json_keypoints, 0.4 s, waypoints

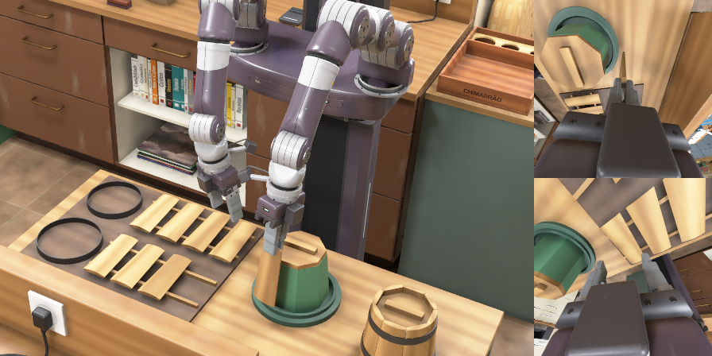R 442 -14 932, -12 15 -98, -40 -91 -9, 64. L 578 174 999, 14 -5 -99, 96 -22 15, 9. Base. Camera 1797 761 2149, -72 -36 -59, -47 88 3
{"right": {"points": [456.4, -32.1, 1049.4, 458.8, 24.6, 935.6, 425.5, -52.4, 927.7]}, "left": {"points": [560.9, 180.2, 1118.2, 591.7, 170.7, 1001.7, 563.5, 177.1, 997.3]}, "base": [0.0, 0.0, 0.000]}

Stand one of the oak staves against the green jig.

{"right": {"points": [440.4, -11.1, 1013.9, 437.0, 36.0, 895.8, 427.8, -47.7, 892.7]}, "left": {"points": [558.5, 221.0, 1115.5, 579.3, 228.5, 997.2, 560.9, 221.0, 995.1]}, "base": [0.1, -0.2, 0.000]}
